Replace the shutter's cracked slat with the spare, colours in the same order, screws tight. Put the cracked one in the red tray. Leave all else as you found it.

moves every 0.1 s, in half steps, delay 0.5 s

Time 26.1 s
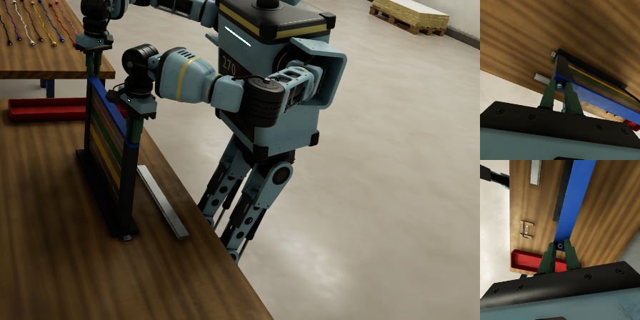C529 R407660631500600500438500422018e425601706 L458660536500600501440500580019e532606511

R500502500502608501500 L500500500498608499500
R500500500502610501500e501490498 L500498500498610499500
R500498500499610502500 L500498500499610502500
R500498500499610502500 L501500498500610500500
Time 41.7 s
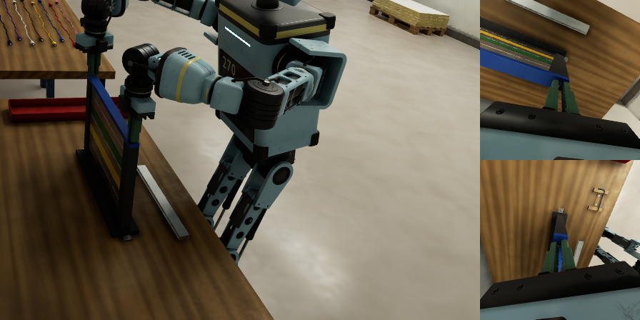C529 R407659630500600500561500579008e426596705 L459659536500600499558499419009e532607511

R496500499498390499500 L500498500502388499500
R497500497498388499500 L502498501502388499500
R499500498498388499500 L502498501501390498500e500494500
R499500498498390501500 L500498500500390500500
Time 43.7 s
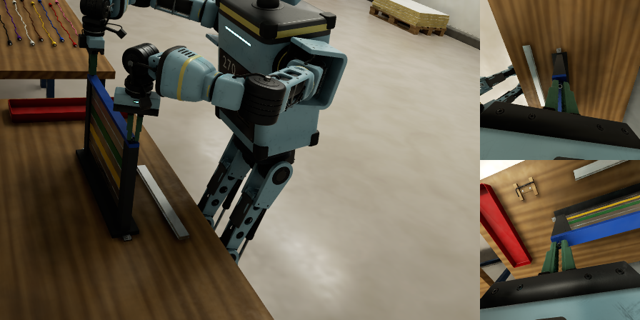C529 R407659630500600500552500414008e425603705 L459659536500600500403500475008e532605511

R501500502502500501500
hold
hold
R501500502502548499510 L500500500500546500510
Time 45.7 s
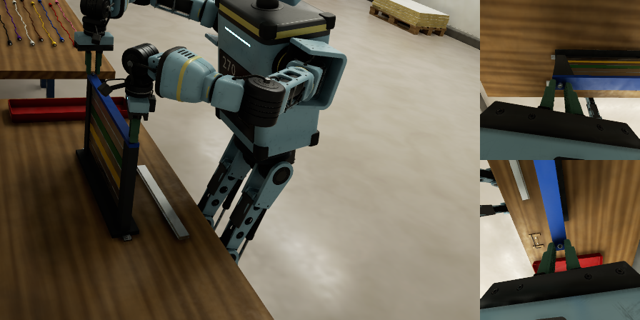C529 R407659630501600500410501456018e425601705 L459659536500600501482499598018e532606511

R500502500502610501500 L500502500500610500500e501500498
R498498499502610501500e501490498 L500498500499610502500
R498498499500612500500 L500498500499612502500
R500498500500612500500 L500498500500612500500
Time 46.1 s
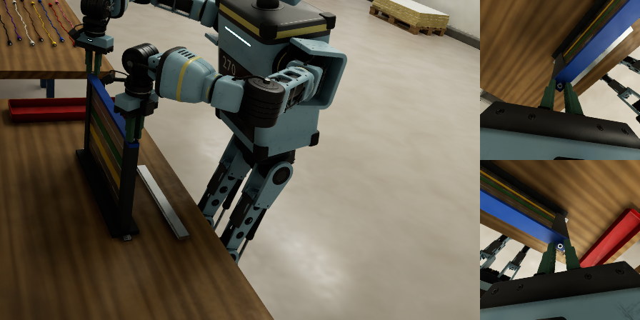C529 R407659631500600500407500538018e425599705 L459659536500600500562500578018e532606511

R500502500500610500500 L500502500498610499500
R500500500502610501500e501488496 L498500499499610502500e500498500
R500500500502610501500 L500500500500612500500
R500500500502612501500 L502500501500612500500
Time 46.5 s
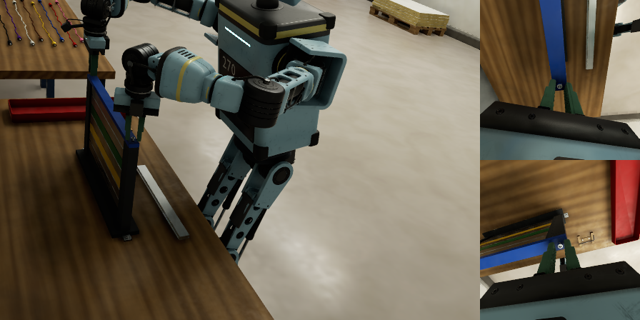C529 R407659631500600500467500594018e426598705 L459659536500600500600500506018e532606511

R500500500500612500500 L500502500499610502500e502500499
R500500500500610500500 L500500500499610502500
R500500500500602500500 L500498500500602500500
R500500500500564500500 L500500500500564500500
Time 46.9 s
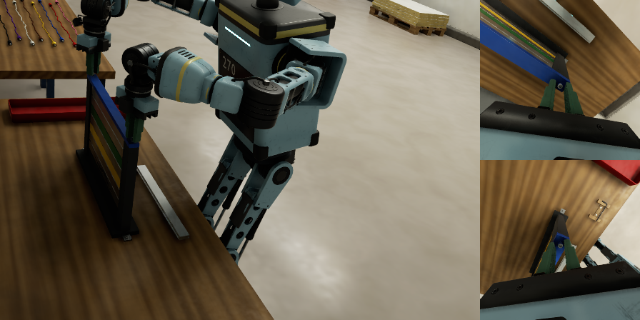C529 R407659631500600500548500588018e426596705 L458659536500600500570500429018e532607511

R500500500500514500489 L500502500500514500488
R500500500500456500500e501496498 L500500500500456500500
R500500500500410500500 L500500500500412500500
R500500500500392500500 L500500500500392500500e499492502
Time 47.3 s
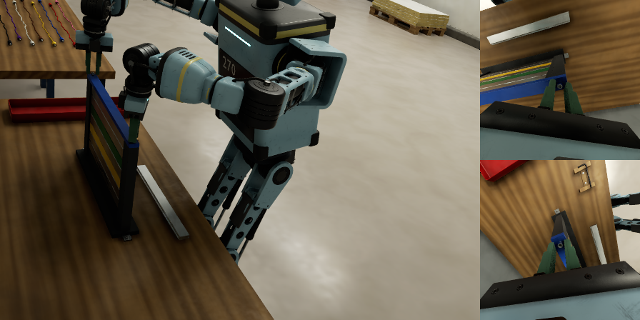C529 R407659631500600500597500522018e426595705 L459659536500600500494500400018e532607511

R500500500500390500500 L500500500501388498497
R498500499498390499497 L500500500501388498497
R498500499498388499497 L500500500500388500497
R498500499500388500497 L500500500500390500497e501494498
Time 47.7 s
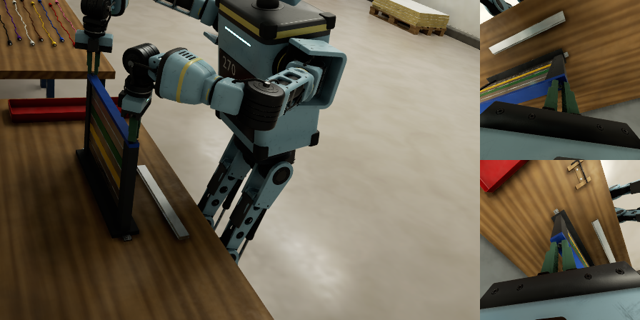C529 R407659631500600500598500519009e426594704 L459659536500600500491500400009e532608511

R498500499499388502500e499502502 L500500500500390500497
R498500499498388501500 L500500500500388500497
R499500498498390499500 L500500500502390499497
R499500498498390499500 L500500500502388499497
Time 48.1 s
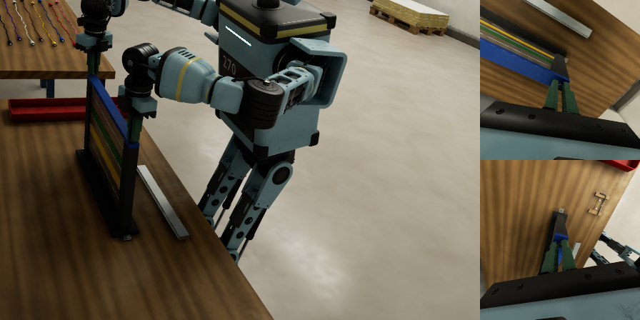C529 R407659631500600500543500590009e426596705 L459659536500600500575500434009e532607511

R499500498498390499500 L500500500500388500500e501496498
R499500498498390499500e500500500 L500500500500390500500
R499500498498390499500 L502500501502390499497
R499500498498388501500 L502500501502390499497
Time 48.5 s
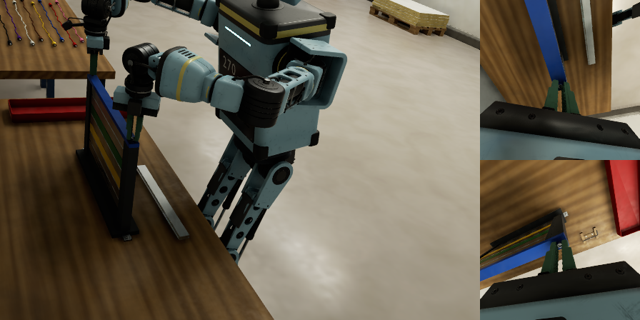C529 R407659631500600500461500592009e426598705 L459659536500600499599500512009e532606511

R501500498498388501500 L502500501501390498500
R501500498498390499500 L502500501500390500500e500494500
R501500498499390498500 L502500501500390500497
R501500498498388499500e499502498 L502500501502390499497
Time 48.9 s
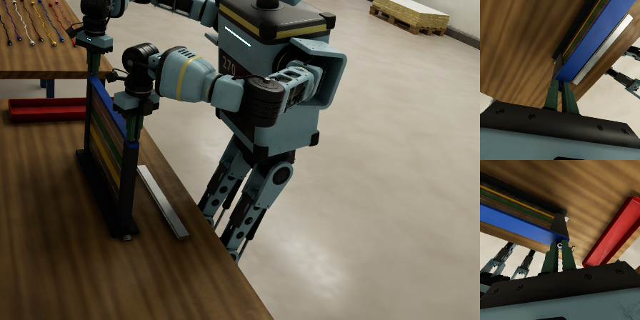C529 R407659631500600500405500532009e425599705 L458659536500600500557500582009e532606511

R501500498498388499500 L502500501502388499497
R501500498498390499500 L502500501500390500500e500494500
R502500499498390499500 L502500501500390500500
R502500499498390499500 L502500501502390499497
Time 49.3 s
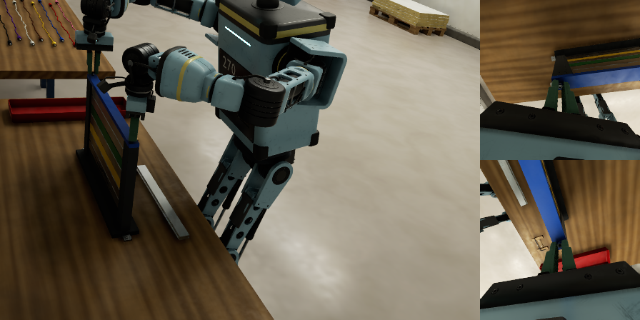C529 R407659631500600500413500450009e425601705 L458659536500600500477500597009e532606511

R502500499500388500500e501500498 L500500500502390499497e500496500
R502500499500390500500 L500500500500390500500
R502500501500390500500 L500500500500390500500
R502500501499390498500 L500500500500390500500e500496500
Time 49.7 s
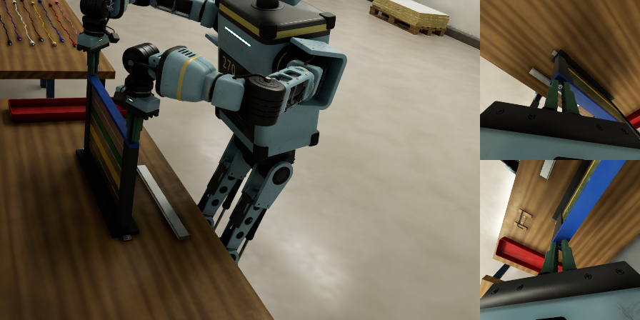C529 R407659631500600500470500405009e425601705 L458659536500600500417500556009e532605511

R502500501499398498500 L500500500500396500500
R502500501500436500500 L500500500500436500500
L500500500500478500500
hold
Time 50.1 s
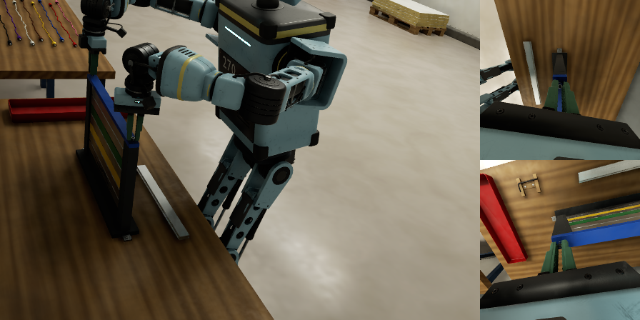C529 R407658631500600500560501420009e425602705 L459659536500600500406500465009e532604511

hold
R500504500500546500509e501494498 L500504500500548500510
R500506500500594500500 L500506500500594500509
R500506500502610499500 L500506500500610500500e502502499
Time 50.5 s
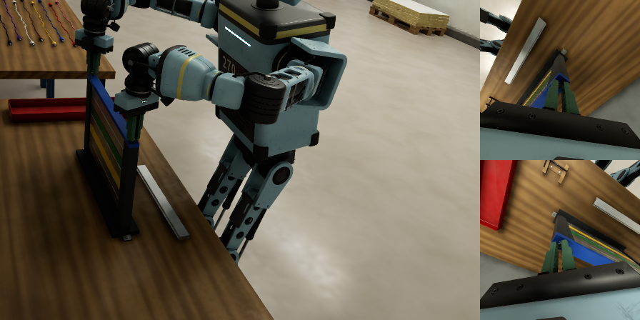C529 R407658630500600500595500468009e425604705 L459659536500600500443500418009e532604511

R500502500502610499500 L500502500499612502500
R500498500500612500500 L500498500499612502500
R500498500499610502500 L500500500500610500500
R500500500502610501500e502490501 L500500500500610500500e498498501
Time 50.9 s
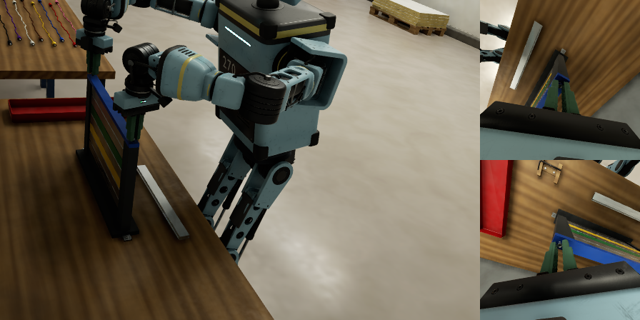C529 R407659631499600500584500446017e425603705 L459659536500600500425500434016e532604511

R500500500500610500500 L500500500498610499500
R500500500500612500500 L500500500498612499500
R500502500502612501500 L500502500500612500500
R500500500502612501500 L500500500500612500500e500498500
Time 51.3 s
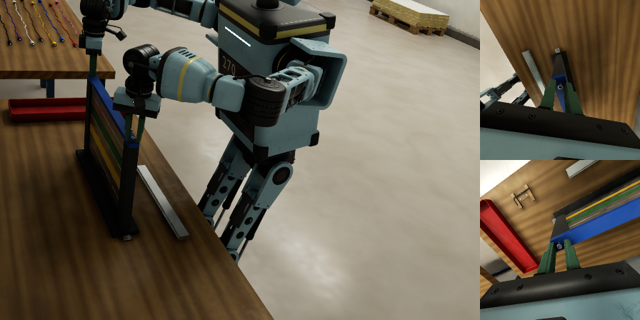C529 R407659631500600500516500401018e425603705 L459660536499600500401499513018e532605511

R500498500500610500500 L501500498500610500500
R500500500500608500500e502490501 L500500500500610500500
R500502500502610501500 L500500500500610500500
R501500498502610501500 L500498500499610502500
